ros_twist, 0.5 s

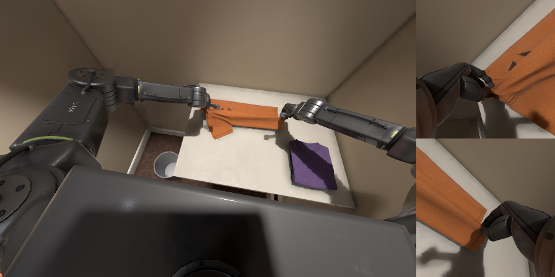R 568 -278 78, 0 0 -100, 100 0 0, 0, tips 12 37 102, 14 51 105, 3 49 104, -11 44 103, -24 46 92. L 564 100 78, 0 0 -100, -100 0 0, 0, tips 13 -41 101, 24 -45 104, 5 -49 105, -11 -43 102, -23 -45 91. Base. Camera 117 10 639, 44 8 -89, 17 -99 0

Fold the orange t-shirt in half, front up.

right_twist: {linear: {x: 0.057, y: -0.001, z: 0.067}, angular: {x: 0.00, y: 0.00, z: 0.00}}
right_gripper: {position: 0.000}
right_thumb: {thumb_x: 0.000, thumb_y: 0.000, thumb_z: 0.000}
right_index: {index_x: 0.000, index_y: 0.000, index_z: 0.000}
right_middle: {middle_x: 0.000, middle_y: 0.000, middle_z: 0.000}
right_ring: {ring_x: 0.000, ring_y: 0.000, ring_z: 0.000}
right_little: {little_x: 0.000, little_y: 0.000, little_z: 0.000}
left_twist: {linear: {x: 0.059, y: 0.002, z: 0.067}, angular: {x: 0.00, y: 0.00, z: 0.00}}
left_gripper: {position: 0.000}
left_thumb: {thumb_x: 0.000, thumb_y: 0.000, thumb_z: 0.000}
left_index: {index_x: 0.000, index_y: 0.000, index_z: 0.000}
left_middle: {middle_x: 0.000, middle_y: 0.000, middle_z: 0.000}
left_ring: {ring_x: 0.000, ring_y: 0.000, ring_z: 0.000}
left_little: {little_x: 0.000, little_y: 0.000, little_z: 0.000}
cmd_vel: {linear: {x: 0.000, y: 0.000}, angular: {z: 0.000}}
